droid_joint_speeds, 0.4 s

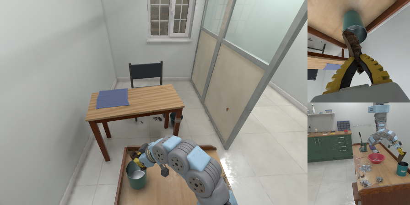R joints 7 12 31 30 100 -34 161, 634 19 1044, 34 48 -81, -81 58 0, 3. Torso joints 268. Base. Camera 305 -11 1630, 78 -10 -62, -13 -99 0

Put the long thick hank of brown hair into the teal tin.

[-0.14, -0.03, 0.00, -0.01, -0.12, 0.04, 0.00, 0.96, 0.000, 0.000, 0.000, 0.000]
